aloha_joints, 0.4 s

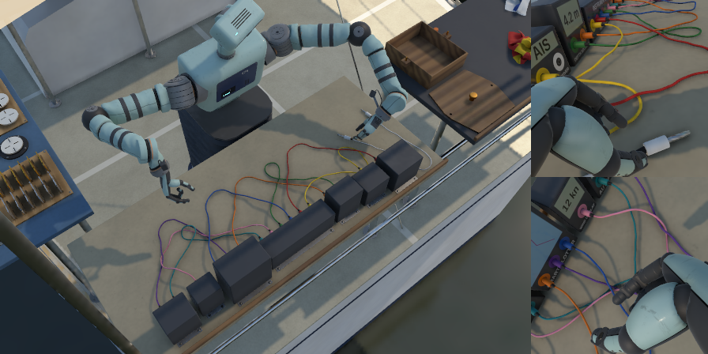R joints 134 131 -109 123 -104 79 -77, 444 -418 220, 56 66 -50, 18 -68 -71, 18, tips 13 18 105, 13 61 105, 5 36 62. L joints 100 74 -115 74 -32 79 96, 516 291 47, -49 -31 -82, -53 85 0, 18, tips 12 -18 105, 13 -61 106, 6 -36 62. Torso joints 169. Base. Camera 1293 -690 1628, -45 31 -84, 61 80 -3
[1.745, 1.291, -1.999, 1.285, -0.565, 1.383, 1.677, 0.22, 0.012, -0.018, 0.105, 0.013, -0.061, 0.106, 0.006, -0.036, 0.062, 2.340, 2.282, -1.895, 2.146, -1.816, 1.371, -1.351, 0.22, 0.013, 0.018, 0.105, 0.013, 0.061, 0.105, 0.005, 0.036, 0.062, 0.169, 0.000, 0.000, 0.000]

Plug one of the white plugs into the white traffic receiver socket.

[1.707, 1.268, -1.993, 1.307, -0.560, 1.357, 1.650, 0.11, 0.012, -0.024, 0.105, 0.013, -0.055, 0.106, 0.006, -0.036, 0.062, 2.340, 2.282, -1.894, 2.146, -1.816, 1.371, -1.352, 0.22, 0.012, 0.018, 0.105, 0.012, 0.061, 0.105, 0.005, 0.037, 0.062, 0.168, 0.000, 0.000, 0.000]
